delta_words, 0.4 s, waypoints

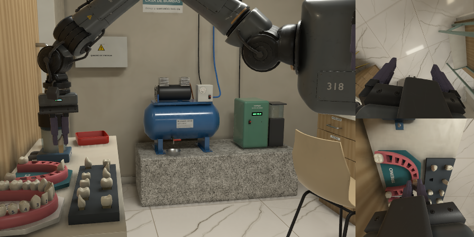R -310 223 956, 0 100 0, 93 0 36, 15. L 345 14 606, 0 100 0, -91 0 41, 94. Base. Camera 333, 0 17 99, 100 0 0

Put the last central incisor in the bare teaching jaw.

R down 22 near 1 close 7 B500500500
